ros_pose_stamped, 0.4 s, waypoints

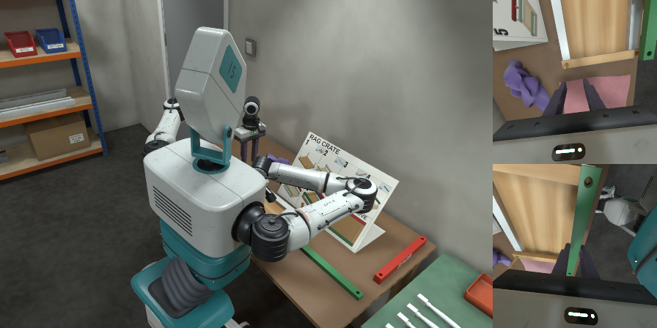R 263 84 104, 6 43 -90, -99 14 0, 24. L 480 239 129, 0 0 -100, -99 15 0, 42. Base. Camera -429 -597 941, 61 57 -56, 70 -71 4
right_pose: {position: {x: 0.2631, y: 0.0842, z: 0.1039}, orientation: {x: -0.639, y: 0.736, z: 0.148, w: 0.168}}
right_gripper: {position: 0.0240}
left_pose: {position: {x: 0.4798, y: 0.2393, z: 0.1293}, orientation: {x: 0.652, y: -0.758, z: 0.000, w: 0.001}}
left_gripper: {position: 0.0420}
base: {forward: 0.0000, left: 0.0000, turn_left: 0.000}

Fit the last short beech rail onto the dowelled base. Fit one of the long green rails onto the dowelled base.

right_pose: {position: {x: 0.2625, y: 0.0844, z: 0.0785}, orientation: {x: -0.638, y: 0.736, z: 0.149, w: 0.167}}
right_gripper: {position: 0.0120}
left_pose: {position: {x: 0.4798, y: 0.2392, z: 0.1294}, orientation: {x: 0.652, y: -0.758, z: 0.000, w: 0.001}}
base: {forward: 0.0001, left: 0.0000, turn_left: 0.000}
